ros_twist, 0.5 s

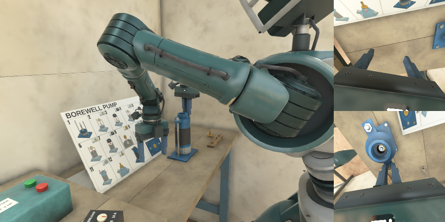R 446 -195 193, 1 -2 -100, 99 -17 1, 12. L 439 94 100, 1 -1 -100, -39 -92 0, 82. Base. Camera 37 639 410, 52 -83 -22, -85 -52 -3

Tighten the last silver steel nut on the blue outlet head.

right_twist: {linear: {x: 0.000, y: 0.000, z: 0.000}, angular: {x: 0.00, y: 0.00, z: -0.10}}
right_gripper: {position: 0.027}
left_twist: {linear: {x: 0.000, y: 0.000, z: 0.000}, angular: {x: 0.00, y: 0.00, z: 0.00}}
left_gripper: {position: 0.082}
cmd_vel: {linear: {x: 0.000, y: 0.000}, angular: {z: 0.000}}
